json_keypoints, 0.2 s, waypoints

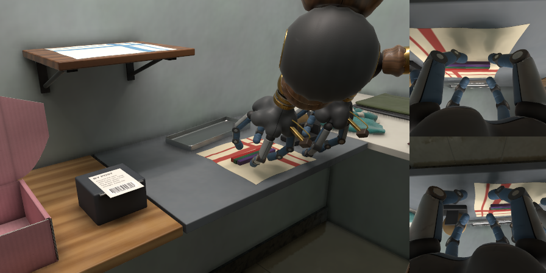R 387 -66 50, 50 4 -86, 61 69 38, 72, tips 0 -46 179, 46 0 179, 0 46 179, -46 0 179. L 435 96 49, 50 -1 -86, -61 70 -37, 72, tips 0 46 179, 45 0 179, 0 -45 179, -46 0 179. Base. Camera -231 771 432, 75 -56 -34, -60 -80 -1
{"right": {"points": [327.1, -70.6, 153.5, 359.4, -98.1, 32.2, 415.6, -34.6, 67.5], "thumb": [0.0, -45.7, 179.3], "index": [45.7, 0.3, 178.9], "middle": [0.2, 45.7, 179.2], "ring": [-45.6, 0.1, 179.0]}, "left": {"points": [374.3, 97.6, 152.7, 406.7, 128.2, 32.2, 462.8, 63.6, 65.9], "thumb": [0.0, 46.0, 178.9], "index": [45.5, 0.2, 178.9], "middle": [0.0, -45.5, 179.0], "ring": [-45.6, 0.2, 179.1]}, "base": [0.0, 0.0, 0.000]}

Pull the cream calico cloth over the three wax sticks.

{"right": {"points": [337.2, -58.3, 145.7, 369.2, -85.4, 24.3, 425.4, -22.0, 59.7], "index": [45.9, 0.4, 178.9], "middle": [0.3, 45.9, 179.2], "ring": [-45.2, 0.4, 179.0]}, "left": {"points": [348.6, 140.9, 148.7, 380.3, 169.1, 27.4, 436.4, 105.3, 61.9], "thumb": [0.0, 45.7, 179.1], "index": [45.2, -0.2, 179.0], "middle": [0.1, -45.4, 178.9], "ring": [-45.7, 0.3, 179.0]}, "base": [0.0, 0.2, 0.000]}
